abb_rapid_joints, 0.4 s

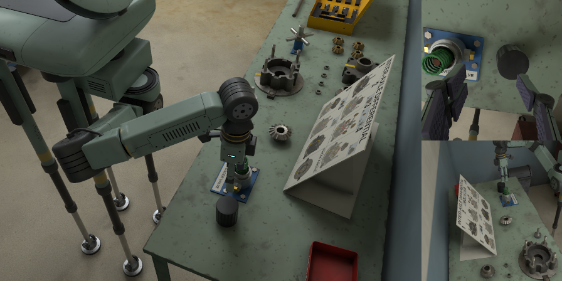R joints 84 111 -62 109 -60 107 -155, 585 -156 143, 0 0 -100, 16 -99 0, 64. Torso joints 550. Camera 747 -686 865, -26 63 -73, 92 39 0
MoveAbsJ [84.3,111.3,-61.8,109.1,-59.6,107.1,-154.6], vmax, fine, tool0;
g_MoveTo 64.2;
Set_torso [549.8];

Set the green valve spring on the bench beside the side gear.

MoveAbsJ [77.0,113.7,-60.2,113.1,-55.5,105.0,-142.3], vmax, fine, tool0;
g_MoveTo 44.1;
